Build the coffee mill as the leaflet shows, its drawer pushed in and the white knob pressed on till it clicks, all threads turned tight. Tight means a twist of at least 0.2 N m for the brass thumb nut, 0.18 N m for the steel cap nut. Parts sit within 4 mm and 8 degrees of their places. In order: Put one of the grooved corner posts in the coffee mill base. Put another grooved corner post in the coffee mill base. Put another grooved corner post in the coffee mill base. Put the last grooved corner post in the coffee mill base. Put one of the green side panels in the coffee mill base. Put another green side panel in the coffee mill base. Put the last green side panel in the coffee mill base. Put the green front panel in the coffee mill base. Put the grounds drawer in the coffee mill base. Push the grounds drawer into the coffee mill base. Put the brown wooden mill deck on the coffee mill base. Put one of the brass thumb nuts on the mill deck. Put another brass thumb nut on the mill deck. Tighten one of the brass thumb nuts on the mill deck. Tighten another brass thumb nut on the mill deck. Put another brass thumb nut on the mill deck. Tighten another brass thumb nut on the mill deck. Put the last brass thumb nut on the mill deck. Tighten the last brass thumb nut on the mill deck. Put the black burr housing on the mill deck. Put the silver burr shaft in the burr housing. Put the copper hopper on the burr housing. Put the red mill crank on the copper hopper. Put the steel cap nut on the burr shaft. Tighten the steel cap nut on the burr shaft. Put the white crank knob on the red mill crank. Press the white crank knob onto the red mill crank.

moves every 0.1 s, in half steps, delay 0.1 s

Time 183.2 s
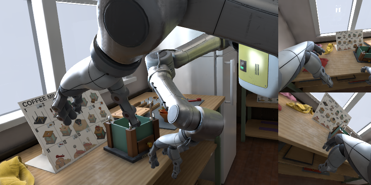C513 R513603428488598513431482571060t512513634i526589635m507589636r489544571e520527480 L483530356508586551594510468104t509510633i525388635m506387635r489387631e585516310

hold
hold
E499500
E486501
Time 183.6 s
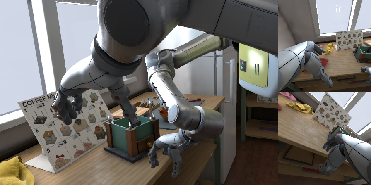C513 R513603428488598513431482571060t512513634i526589635m507589636r489544571e520526480 L483530356508586551594510468104t509510633i525388635m506387635r489387631e585516310

E462503
E437504
E428505
E442504
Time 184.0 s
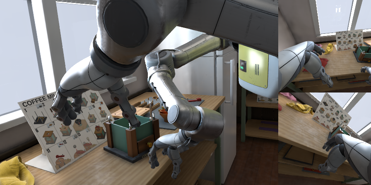C513 R513603428488598513431482571060t512513634i526589635m507589636r489544571e520526480 L483530356508586551594510468104t509510633i525388635m506387635r489387631e585516310

hold
hold
hold
hold
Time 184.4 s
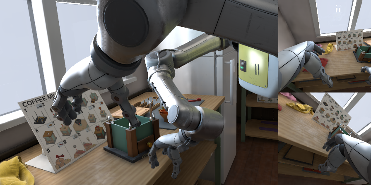C513 R513603428488598513431482571060t512513634i526589635m507589636r489544571e520526480 L483530356508586551594510468104t509510633i525388635m506387635r489387631e585516310

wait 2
R502496506t500501500i500499500m500499500
R498486523t500497500i500503500m500503500
R496472544499498498500t499494500i500506500m500506500
R493458569499496498500t499491500i500509500m500509500e465446552
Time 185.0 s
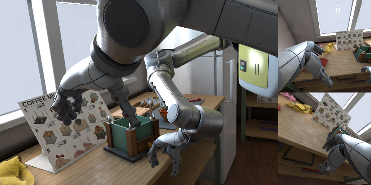C513 R513602430488598513431482571061t512512634i526589635m507589636r489544571e519526482 L483530356508586551594510468104t509510633i525388635m506387635r489387631e585516310

R491448588499496498500e460406558
R490444593499496498500e464384558
R490442593498496497500e473376554
R490440593499496496500e487370552
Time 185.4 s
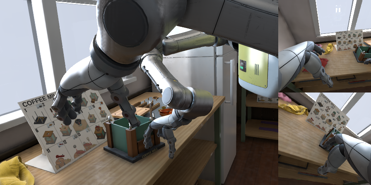C513 R511592446488599510429484568078t511504634i526598635m507598636r489544571e511508495 L483530356508586551594510468104t509510633i525388635m506387635r489387631e585516310

R490440596499496496500e496370555
R491444598501496497500e501398569
R490448600501496497500e503424587
R490456603499496496500
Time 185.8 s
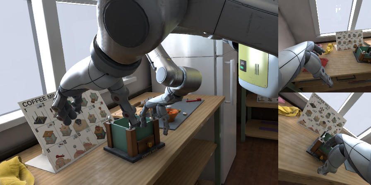C513 R509580466489599508426486566078t511504634i526598635m507598636r489544571e509483508 L483530356508586551594510468104t509510633i525388635m506387635r489387631e585516310

R488460604499496496500
R489462606498496497500
R489466606499496498500
R489476606501496497500
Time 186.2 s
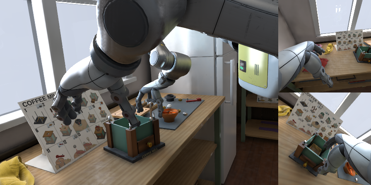C513 R506571488491599506423489563078t511504634i526598635m507598636r489544571e512471532 L483530356508586551594510468104t509510633i525388635m506387635r489387631e585516310

R487490607501494497500e540488625
R488506609499494498500e545502621
R488520609499496498500e549506609
R489528606498496497500e553508597
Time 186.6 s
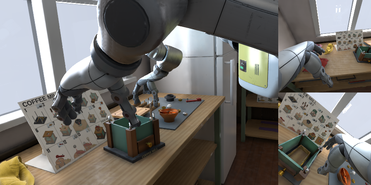C513 R503569511493600505420491560078t511504634i526598635m507598636r489544571e521467559 L483530356508586551594510468104t509510633i525388635m506387635r489387631e586516310

R490532603498496497500e556510590
R491534605499496498500e558512584
R491536605499494498500e562514579
R490534603499494498500e562514572
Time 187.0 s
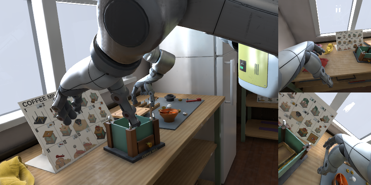C513 R500576533496600503418494557078t511504634i526598635m507598636r489544571e534469579 L483530356508586551594510468104t509510633i525388635m506387635r489387631e586516310

R489534606499496498500e562512564
R490534603499496498500e567522564
R490534603497496499500e570530562
R490534603497496499500e562526550
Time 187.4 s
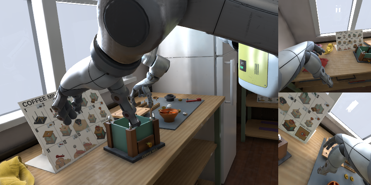C513 R498584555498600502416497554078t511504634i526598635m507598636r489544571e548472594 L483530356508586551594510468104t509510633i525388635m506387635r489387631e585516310

R490534603499494498500e558528543
R488534602499494498500
R489532599497496499500e538522525
R492526582497498499500e527524518
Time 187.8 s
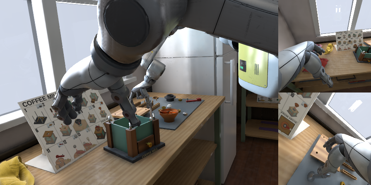C513 R495592578499600501414499550078t511504634i526598635m507598636r489544571e561478604 L483530356508586551594510468104t509510633i525388635m506387635r489387631e585516310

R495518561500498500500
R497508531
R501502509
hold
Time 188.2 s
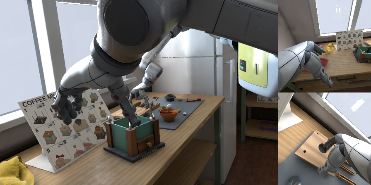C513 R493597591500600500413500549078t511504634i526598635m507598636r489544571e566481607 L483530356508586550594510468104t509510633i525388635m506387635r489387631e585516310

R502498499500500500500
hold
hold
hold
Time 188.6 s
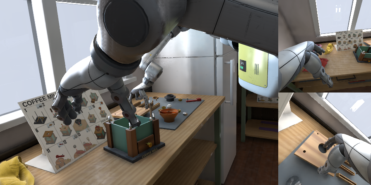C513 R493596591500600500413500549078t511504634i526598635m507598636r489544571e566481607 L483530356508586551594510468104t509510633i525388635m506387635r489387631e585516310

hold
R501498497
R502500496
hold
hold
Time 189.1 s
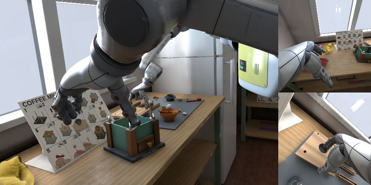C513 R493597590500600500413500549078t511504634i526598635m507598636r489544571e566481607 L483530356508586551594510468104t509510633i525388635m506387635r489387631e585516310

hold
R502514499
R501532497
R501542497
R501538497
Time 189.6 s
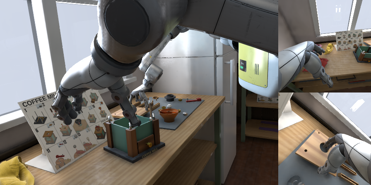C513 R493600590500600500413500549078t511504634i526598635m507598636r489544571e563483607 L483530356508586550594510468104t509510633i525388635m506387635r489387631e585516310

R503522498
hold
R503498501
hold
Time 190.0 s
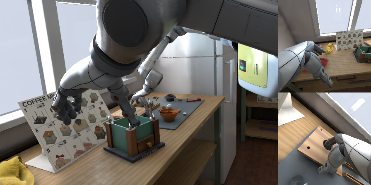C513 R493606590500600500413500549078t511504634i526598635m507598636r489544571e561486606 L483530356508586550594510468104t509510633i525388635m506387635r489387631e585516310

hold
hold
Rt501504500i500496500m500497500
Rt501505500i500495500m500495500
Rt501505500i500495500
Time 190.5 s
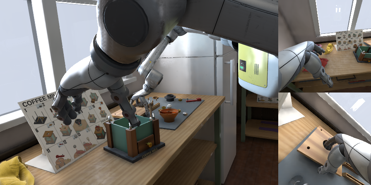C513 R493606590500600500413500549074t511506634i526596635m507597636r489544571e561486606 L483530356508586551594510468104t509510633i525388635m506387635r489387631e585516310

Rt501505500i500495500m500495500
Rt501505500i500495500m500495500
Rt501505500i500495500m500495500
Rt501505500i500495500m500495500
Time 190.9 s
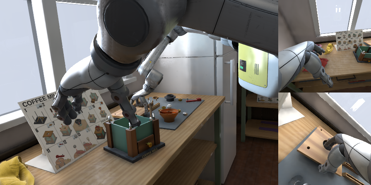C513 R493606590500600500413500549062t512512634i526590635m507590636r489544571e561486606 L483530356508586551594510468104t509510633i525388635m506387635r489387631e585516310

Rt500499500i500495500m500495500
Rt500507500i499497500m500496499
Rt502524497i499490499m499490497r500500498
Rt504541491i498483497m499483495r500500497
Rt504544488i498480496m499480494r500500497
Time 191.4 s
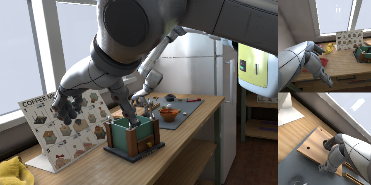C513 R493606590500600500413500549057t512513634i526587635m507587635r489544570e561486606 L483530356508586551594510468104t509510633i525388635m506387635r489387631e585516310

R502484499t504544487i498477496m499478494r500500497
R502460496t504544487r500500497
R503432483t504543487r500500497
R504410463501502502500t504543487r500501497
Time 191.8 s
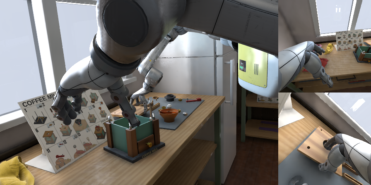C513 R493602590500600500413500549055t513515634i526587635m507587635r489544566e562484606 L483530356508586550594510468104t509510633i525388635m506387635r489387631e585516310

R504402445501504502500t504543487m500477493r500501497e521458498
R503404433500506500500t504543487r500501497e510460493
R502410424499506498500t503543487e497466488
R503414421500506500500t503543487r500501498
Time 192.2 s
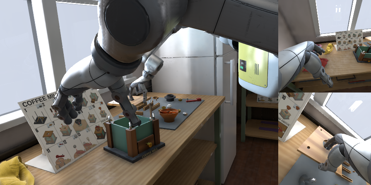C513 R494583579500600500414500551055t513515634i526587636m507587635r489545562e568475607 L483530356508586550594510468104t509510633i525388635m506387635r489387631e585516310

R503416421500506500500t503543487
R504416420500506500500t503543487r500501499
R504426413500506500500t503543487
R506446405500506500500t503543487e438474457
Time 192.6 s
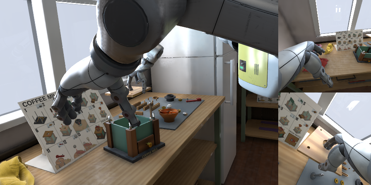C513 R494565563500600500417500555055t513515634i526587636m508587635r489546560e566469604 L483530356508586550594510468104t509510633i525388635m506387635r489387631e585516310

R505472396500508500500t503543487e415476441
R503496390500508500500t503543487e397486425
R505512389500508500500t503543487e392496414
R507516387500510500500t503543487e393504405
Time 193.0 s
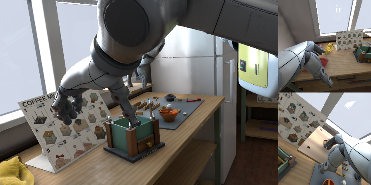C513 R495559541500600500420500560055t513515634i526587636m508587635r489546560e550464592 L483530356508586550594510468104t509510633i525388635m506387635r489387631e585516310

R508516389500510500500t503543487e401510398
R508514389501508502500t503543487e409514392
R506514390501508502500t503543487e418518389
R506514390500508500500t503543487e429522391
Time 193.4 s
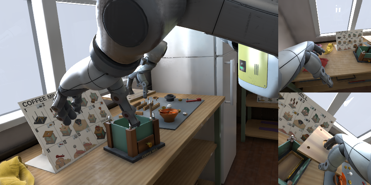C513 R496563517500600500425500566055t513515634i526587636m508587635r489546560e529466571 L483530356508586550594510468104t509510633i525388635m506387635r489387631e585516310

R504514391498508501500t503543487e441526386
R505516393498508501500t503543487
R506520412498506501500t503543487
R504528449500504500500t503543487
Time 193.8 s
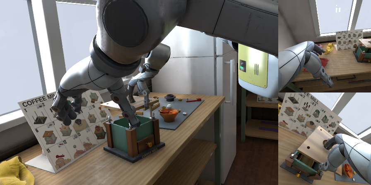C513 R496566492500600500429500570055t513515634i526587636m508587635r489546560e515471547 L483530356508586550594510468104t509510633i525388635m506387635r489387631e586516310

R504526481t503543487
Rt503543487
Rt503543487
R502496503499500503500t503543487
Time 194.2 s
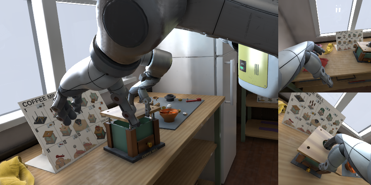C513 R497572485501600500430500572055t513515634i526587636m508587635r489546560e512476538 L483530356508586551594510468104t509510633i525388635m506387635r489387631e586516310

Rt503543487
Rt503543487
R503498501t503543487
R503500501501502502500t503543487
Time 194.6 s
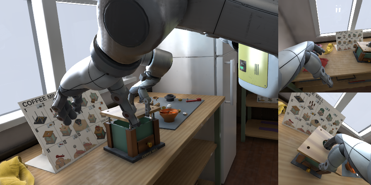C513 R497571485500600500430500572055t513515634i526587636m508587635r489546560e512476539 L483530356508586551594510468104t509510633i525388635m506387635r489387631e586516310

R504502499t503543487
R503506501t503543487
Rt503543487
Rt503543487
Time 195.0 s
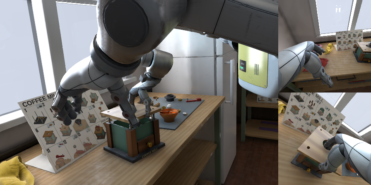C513 R497573484500600500431500573055t513515634i526587636m508587635r489546560e511476537 L483530356508586551594510468104t509510633i525388635m506387635r489387631e586516310

Rt503543487m498477494
R504498502t503543487
Rt503543487
Rt503543487
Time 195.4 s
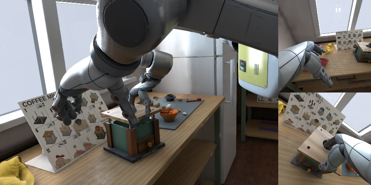C513 R497573485500600500431500573055t513515634i526587636m507587636r489546560e511477537 L483530356508586551594510468104t509510633i525388635m506387635r489387631e586516310

R503500501t502543487
R504502502t502543487
R502504503t502543487
R502504503t502543487
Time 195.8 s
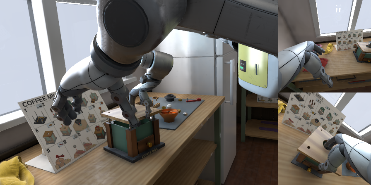C513 R497574484500600500431500573055t513515634i526587636m506587636r489546560e511477537 L483530356508586551594510468104t509510633i525388635m506387635r489387631e586516310

R503506501t502543487
R503506501t502543487
R502506503t502543487
R502504503t502543487
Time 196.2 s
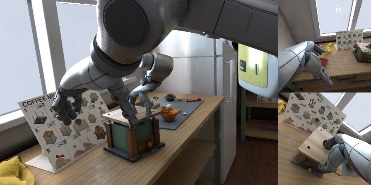C513 R497575484500600500431500572055t513515634i526587636m506587636r489546560e511478537 L483530356508586551594510468104t509510633i525388635m506387635r489387631e586516310

Rt502543487
Rt502543487
Rt502543487
Rt501543487
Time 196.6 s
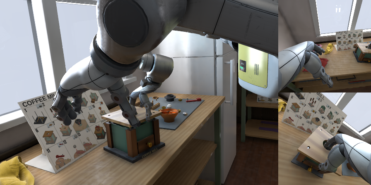C513 R497576484500600500431500572055t513515634i526587636m506587636r489546560e511479537 L483530356508586551594510468104t509510633i525388635m506387635r489387631e586516310

Rt501543487
Rt501543487
R502496506t501543487
Rt501543487
Rt501543487
Rt501543487
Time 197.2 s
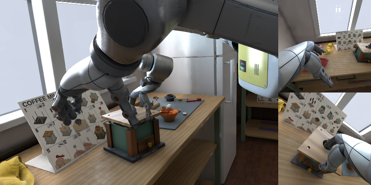C513 R497576485500600500431500572055t513515634i526587636m507587636r489546560e511479537 L483530356508586551594510468104t509510633i525388635m506387635r489387631e586516310

Rt501543487
R504498502t501543487
R503502501t501543487m500477494
R503506501503500501500t500543487
R503508501t500543487
R503508501t500543487m499477493
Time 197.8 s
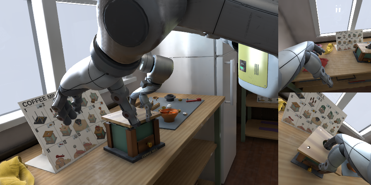C513 R497577485500600501431499572055t513515634i526587636m508587636r489546560e511480536 L483530356508586551594510468104t509510633i525388635m506387635r489387631e586516310

R501510502t500543487
R501510502t500543487
R503508501t500543487
R503506501t500543487
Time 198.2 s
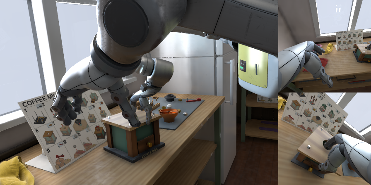C513 R497580485500600501431499572055t513515634i526587636m508587636r489546560e510482536 L483530356508586551594510468104t509510633i525388635m506387635r489387631e586516310

R504504502t500543487
R502500503t500543487
Rt500543487
Rt500543487
R501500502500500500500t500537490i499480497m499480495
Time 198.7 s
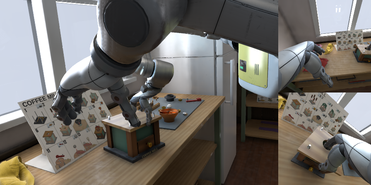C513 R497581485500600501431499572055t513515634i526587636m508587636r489546560e510483535 L483530356508586551594510468104t509510633i525388635m506387635r489387631e586516310

Rt499516497i499492499m500492498
Rt500499500i499500500m500500501
Ri499501500m500501500
Ri500501500m500501500
